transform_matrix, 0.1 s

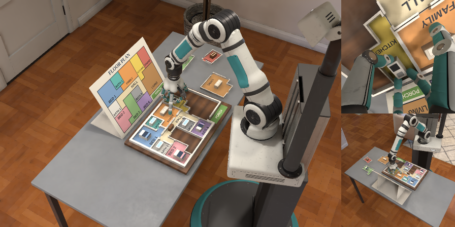R 456 -288 46, 2 0 -100, 95 -30 2, 39, tips 0 -27 146, 89 -29 145, 15 21 146, -18 24 146, -89 -29 145. Base. Camera 238 1097 1505, 11 -66 -75, -99 -17 0
matrix: 0.305 0.952 0.015 0.456 0.952 -0.305 -0.004 -0.288 0.001 0.015 -1.000 0.046; gripper: 0.039; thumb: 0.000 -0.027 0.146; index: 0.089 -0.029 0.145; middle: 0.015 0.021 0.146; ring: -0.018 0.024 0.146; little: -0.089 -0.029 0.145
base: 0.000 0.000 0.000

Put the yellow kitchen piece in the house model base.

matrix: 0.304 0.953 0.016 0.456 0.953 -0.304 -0.004 -0.287 0.001 0.016 -1.000 0.047; thumb: 0.000 -0.028 0.146; middle: 0.015 0.022 0.146; ring: -0.018 0.025 0.146; little: -0.090 -0.029 0.145
